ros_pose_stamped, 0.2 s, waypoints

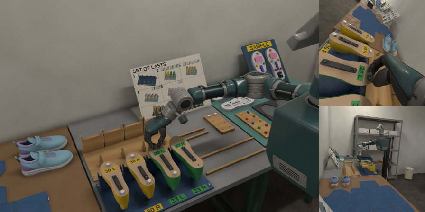R 519 224 126, 0 2 -100, 40 92 2, 4, tips 14 37 124, 24 57 125, 6 55 125, -10 42 56, -22 42 51. Base. Camera -244 702 880, 71 -46 -53, -56 -83 -3
pose: {position: {x: 0.5193, y: 0.2237, z: 0.1260}, orientation: {x: -0.205, y: -0.979, z: -0.009, w: 0.003}}
gripper: {position: 0.0041}
thumb: {thumb_x: 0.0145, thumb_y: 0.0367, thumb_z: 0.1243}
index: {index_x: 0.0239, index_y: 0.0567, index_z: 0.1250}
middle: {middle_x: 0.0057, middle_y: 0.0548, middle_z: 0.1253}
ring: {ring_x: -0.0098, ring_y: 0.0420, ring_z: 0.0560}
little: {little_x: -0.0218, little_y: 0.0416, little_z: 0.0507}
base: {forward: 0.0000, left: 0.0000, turn_left: 0.000}

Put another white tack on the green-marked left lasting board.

pose: {position: {x: 0.5192, y: 0.2259, z: 0.1258}, orientation: {x: -0.205, y: -0.979, z: -0.009, w: 0.003}}
gripper: {position: 0.0000}
thumb: {thumb_x: 0.0157, thumb_y: 0.0466, thumb_z: 0.1215}
index: {index_x: 0.0224, index_y: 0.0502, index_z: 0.1226}
middle: {middle_x: 0.0056, middle_y: 0.0501, middle_z: 0.1232}
ring: {ring_x: -0.0099, ring_y: 0.0422, ring_z: 0.0559}
little: {little_x: -0.0211, little_y: 0.0408, little_z: 0.0513}
